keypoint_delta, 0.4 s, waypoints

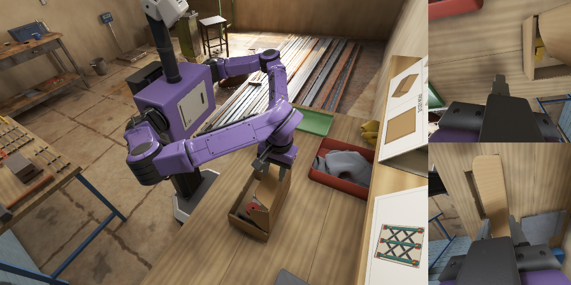R 117 521 364, 0 100 1, 84 0 -54, 40. L 180 680 598, 0 100 0, -80 0 -60, 0. Base. Camera 815, -9 71 70, 99 13 0

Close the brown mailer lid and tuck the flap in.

R509498494501500500501499499 L500500500 B500500500
